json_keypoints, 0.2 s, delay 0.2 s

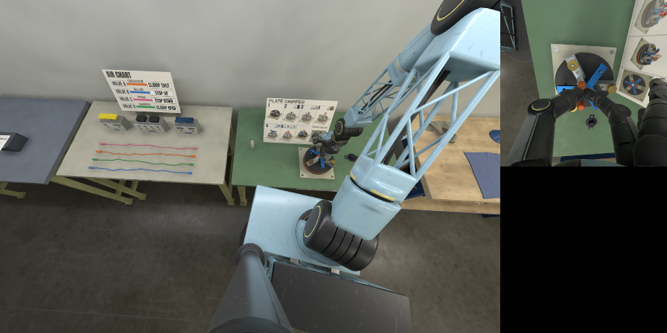R 530 -80 186, 8 2 -100, 98 17 9, 0, tips 0 -12 175, 30 116 164, 0 7 178, -30 116 164. Camera -3 216 1072, 37 9 -92, 23 -97 0
{"arm": {"points": [520.3, -82.6, 305.9, 520.5, -82.0, 185.5, 540.1, -78.6, 187.2], "thumb": [0.0, -11.9, 175.2], "index": [30.3, 116.0, 164.1], "middle": [0.0, 7.3, 177.6], "ring": [-30.3, 115.9, 163.6]}}

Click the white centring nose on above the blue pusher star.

{"arm": {"points": [520.1, -82.2, 315.6, 506.5, -84.0, 194.1, 553.3, -75.7, 198.1], "thumb": [0.0, -26.7, 176.2], "index": [30.3, 124.9, 156.5], "middle": [0.0, 24.5, 178.4], "ring": [-30.3, 123.7, 157.0]}}
